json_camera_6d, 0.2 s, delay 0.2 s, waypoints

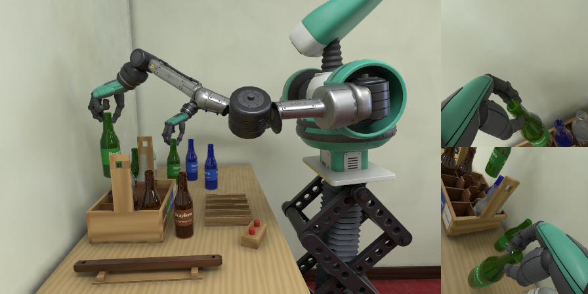R -204 -20 1255, -12 99 11, -78 -3 -63, 20, tips 15 28 124, 24 62 125, 6 64 126, -10 43 56, -22 42 50. L -342 -88 879, -19 87 45, 98 19 5, 20, tips 15 -30 124, 24 -65 125, 6 -64 125, -10 -42 56, -22 -42 51. Base. Camera 1238, -1 -98 -21
{"right": {"position": [-0.204, -0.020, 1.255], "rotation": [0.617, 0.163, -0.770, -0.777, -0.027, -0.629], "gripper": 0.020, "thumb": [0.015, 0.028, 0.124], "index": [0.024, 0.062, 0.125], "middle": [0.006, 0.064, 0.126], "ring": [-0.010, 0.043, 0.056], "little": [-0.022, 0.042, 0.050]}, "left": {"position": [-0.342, -0.088, 0.879], "rotation": [0.045, -0.448, 0.893, 0.981, 0.188, 0.045], "gripper": 0.020, "thumb": [0.015, -0.030, 0.124], "index": [0.024, -0.065, 0.125], "middle": [0.006, -0.064, 0.125], "ring": [-0.010, -0.042, 0.056], "little": [-0.022, -0.042, 0.051]}, "base": [0.000, 0.000, 0.000]}

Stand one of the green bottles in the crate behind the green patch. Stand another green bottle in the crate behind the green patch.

{"right": {"position": [-0.203, -0.020, 1.255], "rotation": [0.618, 0.173, -0.767, -0.775, -0.034, -0.631], "gripper": 0.005, "thumb": [0.018, 0.054, 0.115], "index": [0.022, 0.050, 0.121], "middle": [0.005, 0.051, 0.120], "ring": [-0.010, 0.043, 0.056], "little": [-0.021, 0.041, 0.051]}, "left": {"position": [-0.348, -0.056, 0.889], "rotation": [-0.010, -0.446, 0.895, 0.979, 0.179, 0.100], "gripper": 0.006, "thumb": [0.017, -0.051, 0.116], "index": [0.022, -0.053, 0.121], "middle": [0.006, -0.055, 0.121], "ring": [-0.010, -0.042, 0.056], "little": [-0.021, -0.041, 0.052]}, "base": [0.000, 0.000, 0.000]}
